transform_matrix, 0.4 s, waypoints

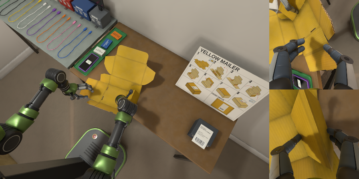R 490 -55 823, 32 -5 -95, 0 -100 6, 71, tips 0 -43 144, 12 41 146, -12 49 146. L 381 184 860, 46 -52 -72, -73 24 -64, 50, tips 0 34 146, 12 -33 147, -12 -34 147. Base. Camera 291 -267 1757, 29 24 -93, 59 -80 -2
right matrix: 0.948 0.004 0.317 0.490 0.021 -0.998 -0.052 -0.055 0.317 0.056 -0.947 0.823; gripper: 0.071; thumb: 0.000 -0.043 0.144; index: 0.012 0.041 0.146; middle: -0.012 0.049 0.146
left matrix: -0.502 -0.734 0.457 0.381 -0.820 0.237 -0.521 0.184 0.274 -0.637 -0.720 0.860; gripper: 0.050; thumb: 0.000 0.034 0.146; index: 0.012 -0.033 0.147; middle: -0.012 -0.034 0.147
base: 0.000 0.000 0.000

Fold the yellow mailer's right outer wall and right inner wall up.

right matrix: 0.952 0.000 0.307 0.489 0.019 -0.998 -0.057 -0.056 0.306 0.060 -0.950 0.813; gripper: 0.056; thumb: 0.000 -0.037 0.145; index: 0.012 0.035 0.146; middle: -0.012 0.037 0.147
left matrix: 0.018 -0.808 0.589 0.357 -0.995 -0.074 -0.071 0.216 0.101 -0.584 -0.805 0.835; gripper: 0.047; thumb: 0.000 0.033 0.146; middle: -0.012 -0.032 0.146
